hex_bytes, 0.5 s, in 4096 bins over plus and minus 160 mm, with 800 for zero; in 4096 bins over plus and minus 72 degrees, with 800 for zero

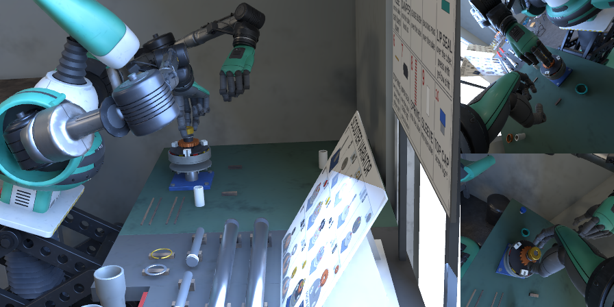R -138 485 1648, 0 100 0, 25 0 97, 42, tips 15 18 125, 24 75 125, 6 75 125, -10 40 66, -21 39 60. L -23 452 1753, 1 100 1, 41 -1 91, 15, tips 17 -25 106, 17 -68 107, 6 -43 74, -10 -40 66, -22 -39 59. Base. Camera 626, -2 32 95, 100 7 0

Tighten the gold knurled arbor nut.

8C698E7A86B980275C90F80380C7FC800800800800800800800800800800800800800800800800800800D75800800800800800800800800800800800800800800800800800800
